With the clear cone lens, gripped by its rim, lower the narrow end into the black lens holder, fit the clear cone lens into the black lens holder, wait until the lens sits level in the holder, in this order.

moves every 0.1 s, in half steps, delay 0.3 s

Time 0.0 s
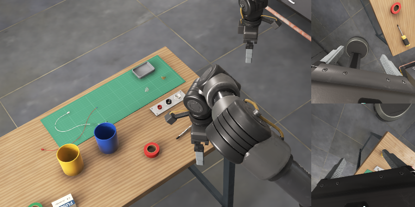C549 R555813577500600500481500402110e610718584 L504791460500600500519500598110e519697402

hold
R500504500 L500504500
R500516500e500516500 L500516500e500516500
R500532500e500534500 L500534500e500534500
R500548500e500548500 L500550500e500548500
R500558500e498554502 L500558500e496554502
R500556500e498552502 L500556500e496552502
R500548500e500548502 L500548498e498548500
R500544498e500544500 L500544498e500544500
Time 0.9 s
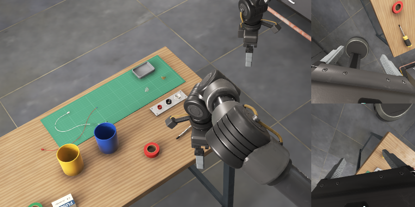C549 R555818577500600500481500402110e610724584 L504797460500600500519500598110e519703402

R500542498e500544500 L500542498e500542500
R500542498e500542500 L500542500e500542500
R500540500e500542500 L500540500e502542500
R500534500e502538496 L500532500e504538498
R500518500e504524496 L500518500e506524497
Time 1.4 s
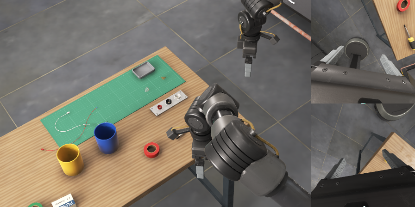C549 R555831577500600500481500402110e610736584 L504810460500600500519500598110e519715402

hold
hold
hold
hold
L500500500
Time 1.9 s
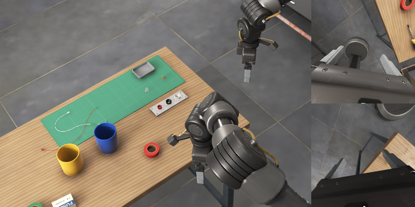C549 R555838577500600500481500402110e611743584 L504816461500600500519500598110e520722402

R498500500500498502500
R496498500501492508500
R490498501500486518496
R482498502501476528500
R470498503502464536495
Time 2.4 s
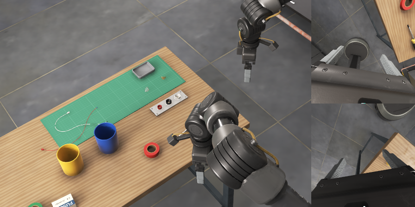C549 R554838577500600500481500402110e611743584 L504816460500600500519500598110e520722402

R457496504504454543500
R443496502505450547500
R433496503508448545500
R423496504508448541496
R415498506510446537500
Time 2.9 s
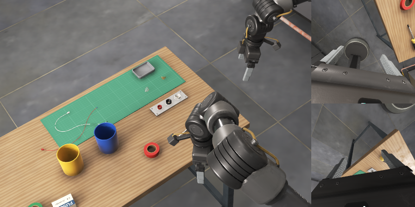C549 R549837577475597498506499400104e625755587 L504816461500600500519500598110e519722402

R411498507511448533500
R409500507511450527500
R413500505510454521497
R423502504511460515500
R425502503511462511500
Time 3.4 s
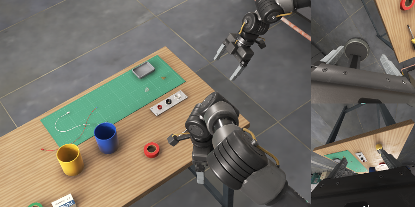C549 R530836578448584485548514413100e627767589 L504816460500600500519500598110e519722402

R420500500515458508500e376582492
R412500497518452506496e370528489
R416498498520452506500e381494488
R422500498520452504500e389474483
R428500501522452502500e389450481
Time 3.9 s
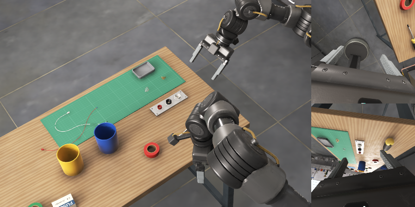C549 R510837579445578471573529438097e605799591 L505816461500600500519500598110e520722402

R428502501522452502496e392436473 L502500500
R432502501524450504500e393434465
R436504502526448505500e390432451
R441506502528448505500e390434439
R447508505528452505496e392440431
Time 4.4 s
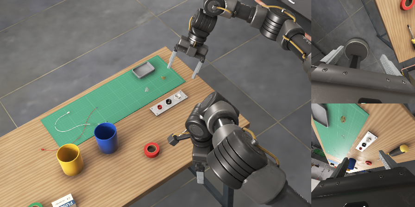C549 R490837578456582463590539479089e576791586 L504816460500600500519500598110e520722402

R455508504526456505500e403450428
R461508506524460504500e415460429
R467508507523464506500e436478439
R469510507523462506497e447488446
R465516509527454509500
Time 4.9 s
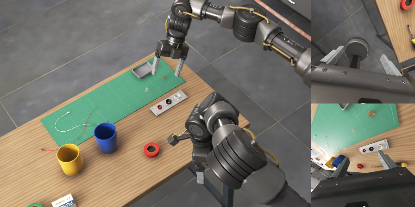C549 R476838578468588464587542526085e550776570 L504816460500600500519500598110e520722402

R461522510533446509500
R459524512537442512500
R463528512537440512500
R466530515539440512500
R468534517539444512497
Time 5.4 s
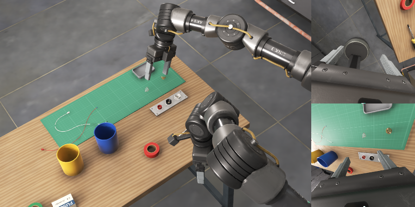C549 R467841580473593473566538565082e536772557 L504816460500600500519500598110e519722402

R472532517535450512500
R476530516531458511500
R481526512527464509500e500512502
R487518511521474506500e498514498
R491512507516482504500e496512498
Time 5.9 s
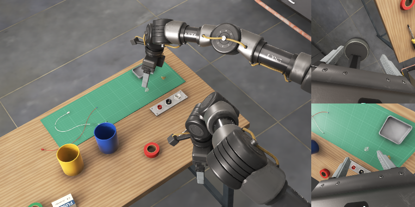C549 R459848583474596489527519595080e533775552 L504816460500600500519500598110e519722402

R496508504508490503500e500508500
R498504502e500504500
Re500502500
R500498500502500500500
hold
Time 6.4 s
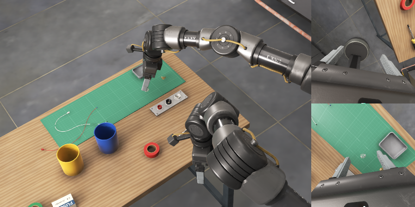C549 R455853585469595500501501600079e532777552 L504816460500600500519500598110e519722402

hold
hold
R500516496498500498460
R501532492498500496460
R499542492498498496460
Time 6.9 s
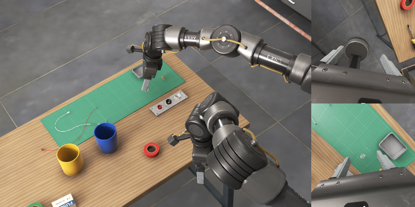C549 R455853585469595500500500600079e533777552 L504816460500600500519500598110e520722402

R497538494500500498462
R498534498
R498522498500500500500
R498510500
hold
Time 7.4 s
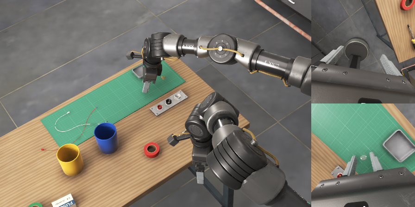C549 R455861584471596500500500600038e531783549 L504816460500600500519500598110e520722402

R500500500
hold
hold
hold
hold
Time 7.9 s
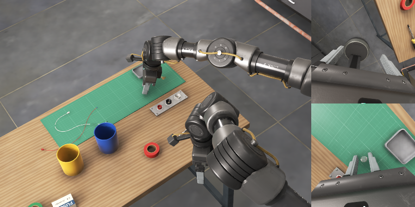C549 R455863584471596499500501600030e530786548 L504816460500600500519500598110e520722402

R500500500500500500497
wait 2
R500500500500500500497
hold
R500500500500500500497
hold
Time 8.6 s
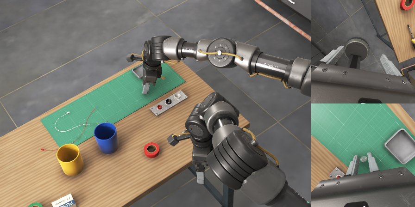C549 R455863584471596499500501600024e530786548 L504816460500600500519500598110e520722402

R500498500500500500497
hold
R500498498500500500497
R502494498
R502482498500500502500
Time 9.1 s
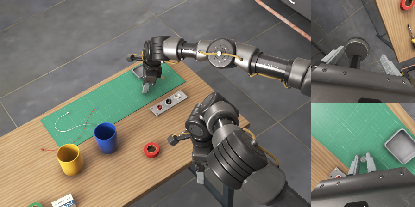C549 R455863584471596499500501600020e530786548 L504816460500600500519500598110e520722402

R508474497501498508500
R511466491500496516500
R517460488500494524500
R522460482499492530500
R526468477499492532500
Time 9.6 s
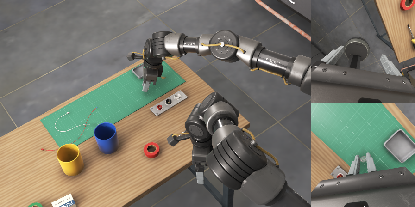C549 R455860583468595500499500600019e532782552 L504816460500600500519500598110e520722402

R527474473499492534500
R527482473497490534500
R529486475497490534500
R531492475497490534500
R531496473495492534500
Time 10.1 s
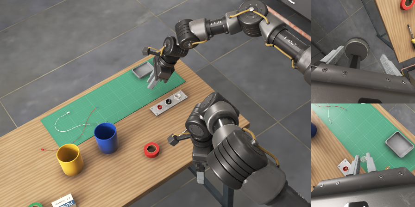C549 R461852579445584497493499600019e556775575 L504816460500600500519500598110e520722402

R531498473495492534500
R531502473495492534500
R531506473495490534500
R533512471495490532500
R531516475495492530500
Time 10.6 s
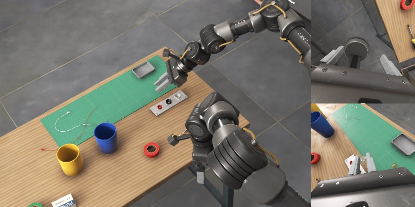C549 R468850572424565489486500599019e577781586 L504816460500600500519500598110e519722402

R526522478495494526500
R520524484496496518500
R511526489497498510500
R505520494
hold
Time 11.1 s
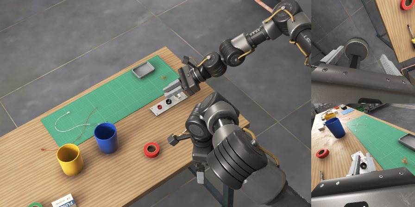C549 R475853567413545483480499598019e590790590 L504816460500600500519500598110e520722402

hold
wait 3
R500502500
R500508498
R500512498
R500512498
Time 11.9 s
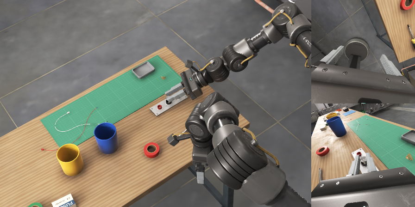C549 R477856566411541481479500598019e590793590 L504816460500600500519500598110e520722402

R500508498
R500506498
R500506500
R500506500
hold
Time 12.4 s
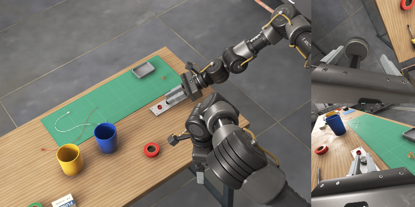C549 R477859565411541481479500598019e589794589 L504816460500600500519500598110e520722402

R502504500
R500500500
hold
hold
hold
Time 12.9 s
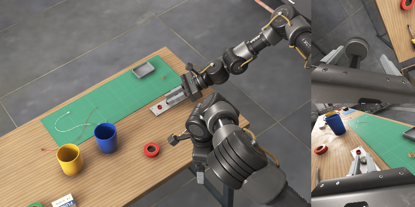C549 R477859565411541481479500598019e589794589 L504816460500600500519500598110e520722402

hold
hold
R502500500500500500511
hold
hold
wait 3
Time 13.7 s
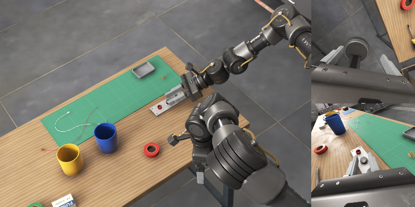C549 R477860566411541481479500598030e589794589 L504816460500600500519500598110e520722402

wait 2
R500496498
R500488498
R504474500
R510462501
R518450504500500500510
R526440505
R532436505500498500520
R534442505
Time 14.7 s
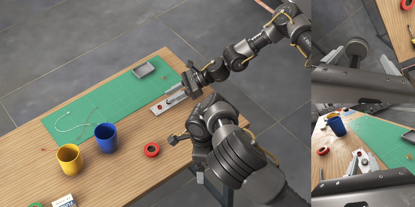C549 R478855566411541481479500598030e592792590 L504816460500600500519500598110e520722402

R530456505500500500510
R522470502500500500500
R514482501
hold
hold
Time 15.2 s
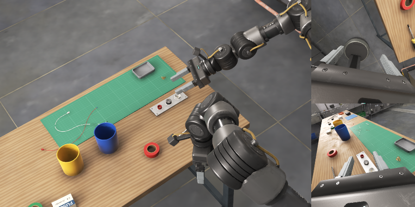C549 R485842567411541481479500598061e603787592 L505816460500600500519500598110e520722402

hold
hold
hold
hold
hold
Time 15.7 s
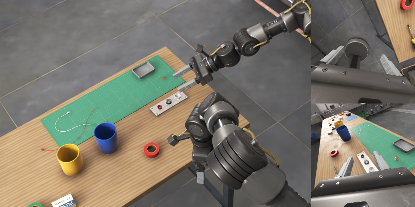C549 R487839567411541481479500598060e606787592 L504816460500600500519500598110e520722402

hold
hold
hold
hold
R500498500
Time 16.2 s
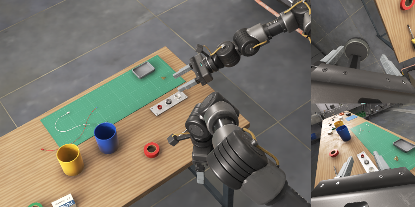C549 R487839567411541481479500598060e606787592 L504816460500600500519500598110e520722402

hold
hold
hold
hold
hold
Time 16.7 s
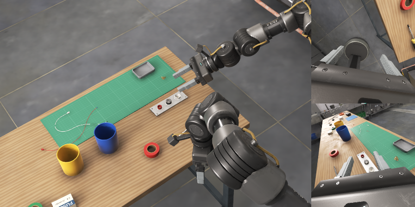C549 R487839567411541481479500598060e606787592 L504816460500600500519500598110e520722402

hold
hold
hold
hold
hold
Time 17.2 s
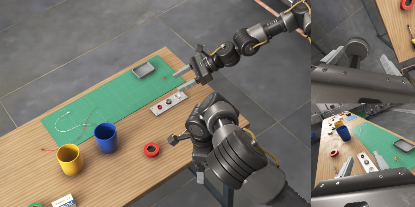C549 R487839568411541481479500598060e606787592 L504816460500600500519500598110e520722402

done
